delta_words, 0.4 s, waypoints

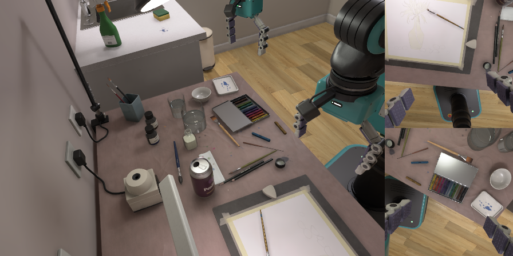R 116 391 753, 0 100 0, -59 0 81, 116. L 212 416 331, 0 100 0, -59 0 81, 116. Camera 1408, -10 69 72, 99 14 0

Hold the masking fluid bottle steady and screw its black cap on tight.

R down 62 near 1 tipaway 0 L right 1 down 63 tipaway 0
